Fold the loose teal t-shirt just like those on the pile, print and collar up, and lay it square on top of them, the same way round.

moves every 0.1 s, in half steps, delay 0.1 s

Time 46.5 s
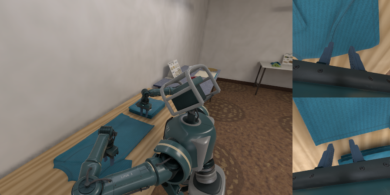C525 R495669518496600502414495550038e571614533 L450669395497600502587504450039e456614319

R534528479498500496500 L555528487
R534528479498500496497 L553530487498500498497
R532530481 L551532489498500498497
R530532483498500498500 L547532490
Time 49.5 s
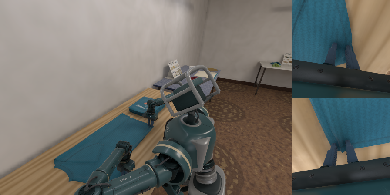C525 R509689510500600500413500550022e579621534 L471689390500600500587500450023e456621318

hold
hold
hold
R500502500500500500494 L500506500500500500493
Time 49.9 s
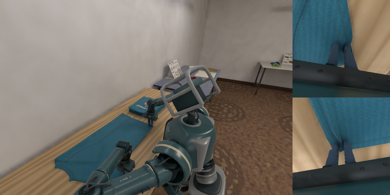C525 R509689510500600500413500550014e579621534 L471689390500600500587500450015e456621318

hold
hold
hold
R500502500498500498495 L500506500500500500495
hold
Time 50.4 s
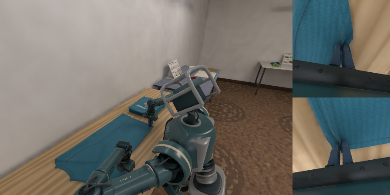C525 R509689510499600500413499550008e579621534 L471689390500600500587500450007e456621318

R500502500500500500500
L500506498
hold
hold
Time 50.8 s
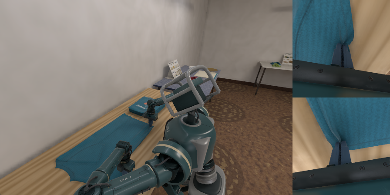C525 R509689510500600500413500550003e579621534 L471689390500600501587500450003e456621318

R500500500 L498496500
R498496502 L494488503
R498490502 L489476507
R498486504 L487466509
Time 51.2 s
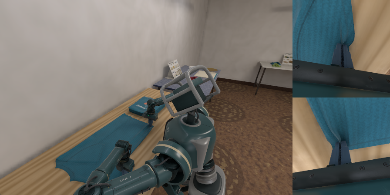C525 R509689510500600500413500550003e579621534 L470687390500600500587500450003e456620318

R498486504 L483462508
R496486504 L481462510
R494484503 L479460512
R491482505 L475456514
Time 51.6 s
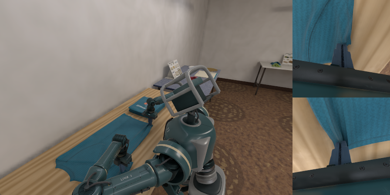C525 R508686511500600500413500550003e579620534 L466679393500600500587500450003e456617318

R491482505 L470454517
R489482505 L468454519
R487482507 L468454519
R487482507e490486499 L466454521
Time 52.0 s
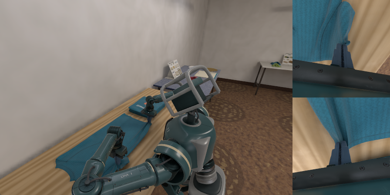C525 R506682512500600500413500550003e578619533 L460669396500600500587500450003e455614321

R487484509 L464458523
R487486509 L462462522500500502500
R487488509 L460466522
R485486509 L458466524
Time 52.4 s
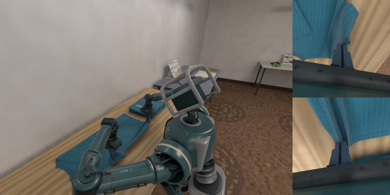C525 R503678514500600500413500550003e576617533 L452660401500600500587500450003e453610326

R481486510 L455466526
R481488510 L453468526
R481490510 L453474528e493482533
R483492510 L453482528
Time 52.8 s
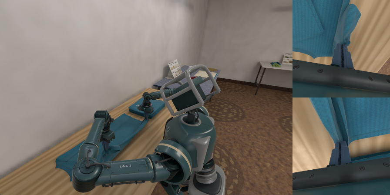C525 R499675516500600500413500550003e573616533 L442653407500600500587500450003e451607332

R483496510 L453492528
R483500510 L451500526
R483504510 L451510528
R483506510 L451518528
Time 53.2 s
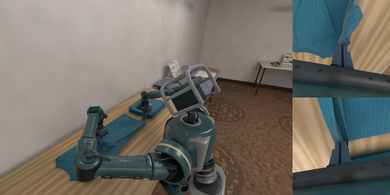C525 R495675518500600500413500550003e569616533 L431652413500600500587500450003e449605339

R483508510 L451524528
R485510509 L453528528
R485510509 L455532528
R485510509 L458534524
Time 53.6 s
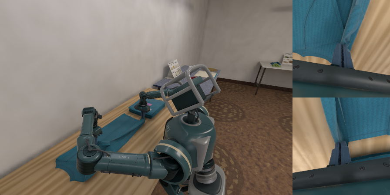C525 R492677520500600500413500550003e566616532 L421657419500600500587500450003e447608348

R487510507 L462534520
R489510505 L464534521
R491510505 L468538519
R491512505 L470540517
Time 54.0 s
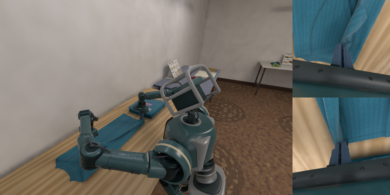C525 R489679522500600500413500550003e564617532 L412665424500600500587500450003e446611356

R493512505 L472540515
R493512505 L474540516
R494512503 L477538514
R494512503 L479536512
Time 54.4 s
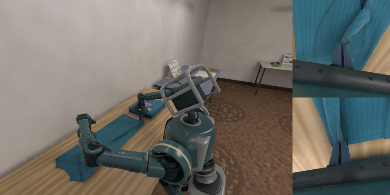C525 R488681523500600500413500550003e562618531 L407674427500600500587500450003e446616362

R494512503 L481532510
R496510504 L483530510
R496510502 L485528509
R496510502 L489526507
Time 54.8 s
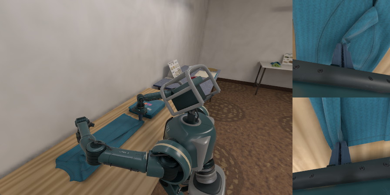C525 R486684523500600500413500550003e561619531 L403681429500600500587500450003e446620367

R498508502 L491520505
L496512502
R500502500 L498506500
hold
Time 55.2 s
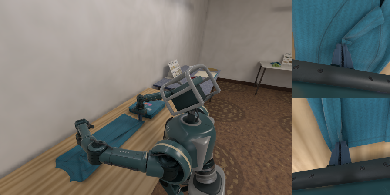C525 R486685523500600500413500550003e560620531 L401685430500600500587500450003e446622370

hold
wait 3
R500500500500500500519 L500500500500500500519
hold
hold
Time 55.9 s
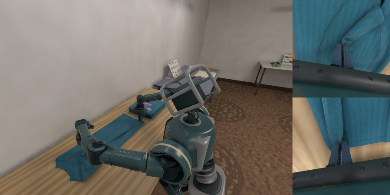C525 R486685523500600500413500550010e560620531 L401685430500600500587500450006e446623370

hold
L500500502
R496500504 L496500504500500502500
R489500507500500500503 L489500507502500504503
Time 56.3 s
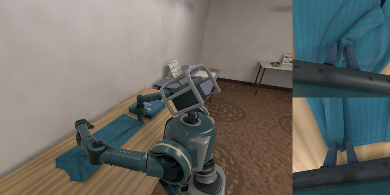C525 R486685523500600500413500550022e560620531 L401685430500600500587500450022e446623370

R483500508 L483498510503500506500
R481500510500500500503 L479498514505500509504
R481500512 L477498514505500509500
R479498512 L477498514505500509500
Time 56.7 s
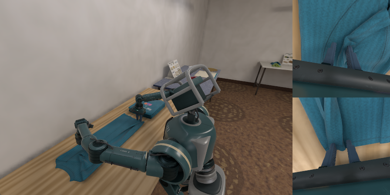C525 R483685525500600500413500550026e557620530 L398684432495600502587505450026e447623372

R477496514 L474496516505500509500
R474492516 L470492517505500509500
R477488512 L474486516505500511500
R483484508500500500504 L483482510505500511504
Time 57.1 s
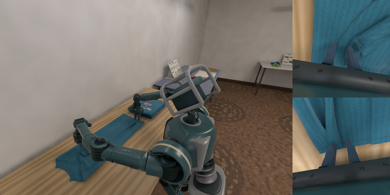C525 R478684528500600500413500550026e552620529 L392683436489599506586512451026e447623376

R491476505 L490476503505500509500
R498470502502500500507 L496470500503500506506
R500464496 L498460498504500504500
R502456496500500500503e504472498 L500452496504500504504
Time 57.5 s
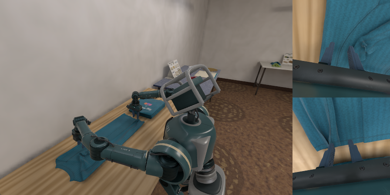C525 R476680529500600500413500550035e550618528 L389678437483598509585519451035e447621374

R505448494e506472499 L503444492e500464480
R505444492e506476499 L505440490502500504500
R505456494 L505448492502500504500
R505468494 L505466494
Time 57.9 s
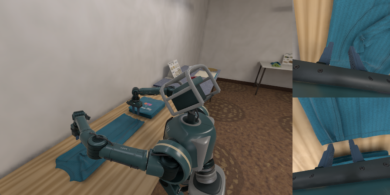C525 R476669528500600500413500550038e551613528 L390667436480597511584523452039e447614370

L504484498
R502496500500500500503 L502494498
hold
hold
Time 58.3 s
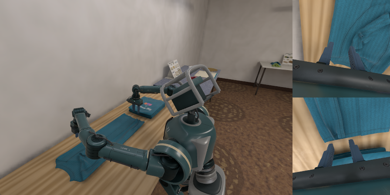C525 R477665528500600500413500550041e552611527 L391662435479597512584524452039e447611368

hold
hold
L508502499502492498503
L516502496504482496504
L523502490507474495500
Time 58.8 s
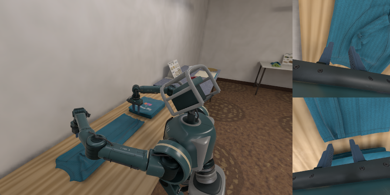C525 R477665528500600500413500550041e552611528 L392662434480597512586524456039e447611367

L527504489509468495506
L529504491509464495500
L527506491509464493503
L527508491509466493500
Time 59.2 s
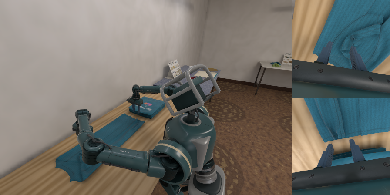C525 R477665528500600500413500550041e552611528 L398663432480597513595522479047e446611361

L525510490509466493500
L525510492509466493500
L525510492509466493504
L523512490509466493500
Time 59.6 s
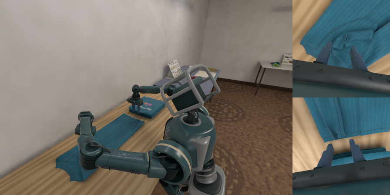C525 R477665528500600500413500550041e552611528 L403665430481597514598518506051e446611356

L521514492509466493500
L519516492509466493500
L519516492509466493504
L519518492509466493500
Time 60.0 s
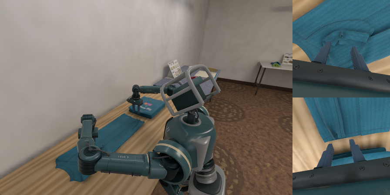C525 R477665528500600500413500550041e552611528 L408668428482597516594512533055e446612351

L519520494509466493500
L519526492507472495500
L517532492507478495500e502506482
L517540494507482495500
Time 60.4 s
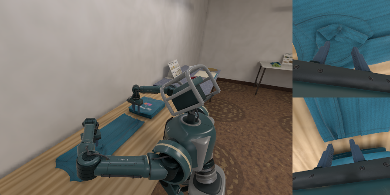C525 R477665528500600500413500550041e552611528 L412673427483597517584505554055e446614347

L515544495506482497500
L508542497504486496500
L502534500504492496500
L496526504502496498500
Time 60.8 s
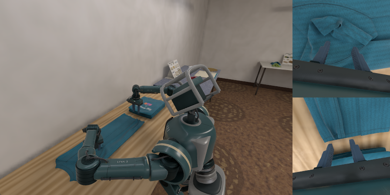C525 R477665528500600500413500550041e552611528 L414682426483597520577500563055e446617345

L491520505
L489512509
L487506511
L483500512
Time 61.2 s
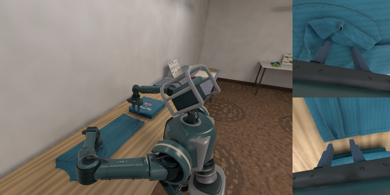C525 R477665528500600500413500550041e552611528 L412686427484597520577500564055e446620346

L479500514
L476500518
L474500520
L474500520
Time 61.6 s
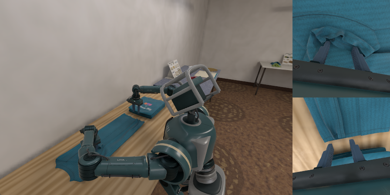C525 R477665528500600500413500550041e552611528 L408686431484597520577500564055e445620351

L474500518
L476500518
L476498518
L476498518
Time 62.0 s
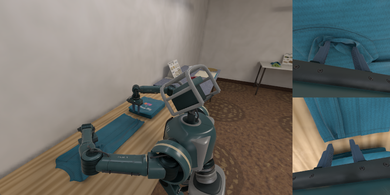C525 R477665528500600500413500550041e552611528 L402686435484597520577500564055e445622357

L476500518
L476500516
L476500516
L476500518
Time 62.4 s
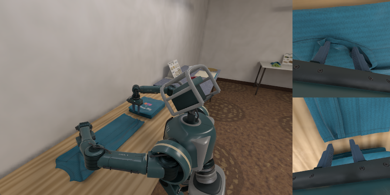C525 R477665528500600500413500550041e552611528 L397686438484597520577500564055e445623364

L476500518
L476498516502500502500
L478496516
L478492516502500504500
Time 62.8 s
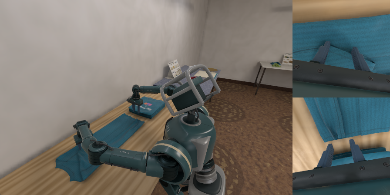C525 R477665528500600500413500550041e552611528 L392685442483596521577500564055e446624371

L480486516504498504500
L487476513506496505500
L495468508504496504497
L502458504504494502500
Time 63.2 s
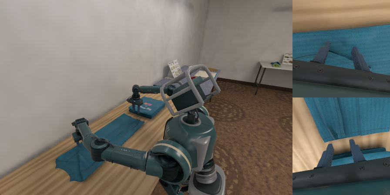C525 R477665528500600500413500550041e552611528 L388681445480595523576500565055e447624376

L508448505504494502496
L512436503504494502500
L514430501502492502500
L514440501502494502500
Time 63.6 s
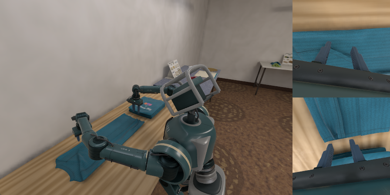C525 R477665528500600500413500550041e552611528 L390669446477594524572500569050e447618373

L510460501
L504480498500498500500
hold
hold
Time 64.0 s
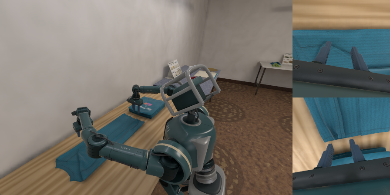C525 R477665528500600500413500550041e552611528 L392661446476594524570500571050e447613371

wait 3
B500499499
B500497496
B501495494
B502494492
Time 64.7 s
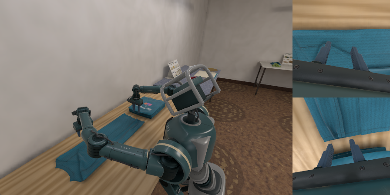C525 R478665528500600500414500550041e553611528 L392662447476594524571500571050e447613372

B502492490
B502491488
R500500500 B502491488
B503491488
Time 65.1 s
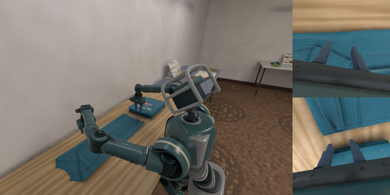C525 R483665534500600500415500553041e558611531 L395662456477594525573500568050e447613378

L500500500 B503491488
B502491489
B501493490
B501494492
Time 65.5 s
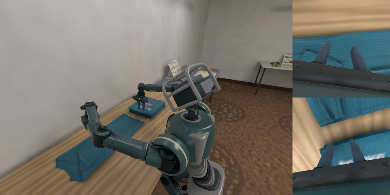C525 R488665541500600500417500556041e563611536 L398662466478594525575500566050e448613387

B501496495
hold
hold
hold
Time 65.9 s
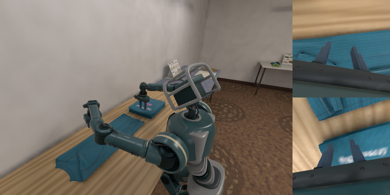C525 R491665544500600500418500557041e566611537 L400662470478594526576500565050e448613390

hold
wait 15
R498500498 B500499500
R496500496 B500497500
R495500493 B500496500
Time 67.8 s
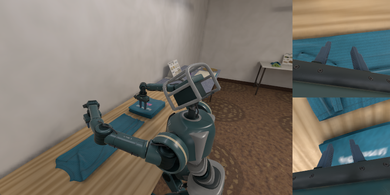C525 R491665544500600500418500557041e566611537 L400662470478594526576500565050e448613390

R495500491 B500495500
R493500489 B500494500
R491500487 B500493500
R491500487 B500492500
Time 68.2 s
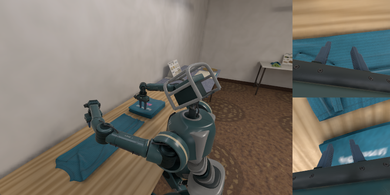C525 R491664544500600500418500557041e566611539 L401662472478594526576500565050e449613392

R489500485 B500491500
R488500483 B500489500
R486500481 B500488500
R486500479 B500488501
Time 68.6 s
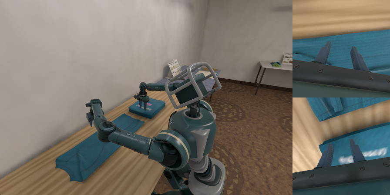C525 R491664544500600500418500557041e566611541 L403662475478594526576500565050e452613395

R486500479 B500487501
R484500476 B500486500
R484500476 B500486500
R482500476 B500485500
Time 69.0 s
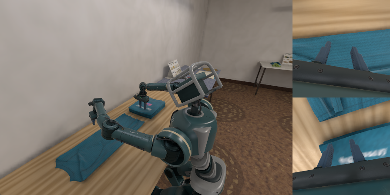C525 R491665543500600500418500557041e566611545 L406662480478594526576500565050e455613400

R480500474 B500485500
R482500474 B500484500
R481500472 B500484500
R481500472 B500483500
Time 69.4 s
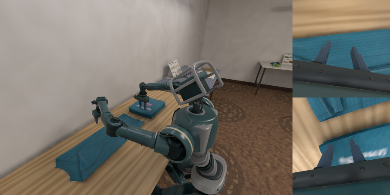C525 R491665543500600500418500557041e566611548 L410662485478594526576500565050e459613405

R481500472 B500483500
R481500472 B500483501
R481500472 B500483501
R481500472 B500483500
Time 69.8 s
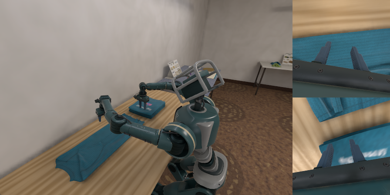C525 R491665543500600500418500557041e565611552 L414662491478594526576500565050e463613411

R483500472 B500483500
R483500472 B500484500
R481500472 B500484500
R482500474 B500485500
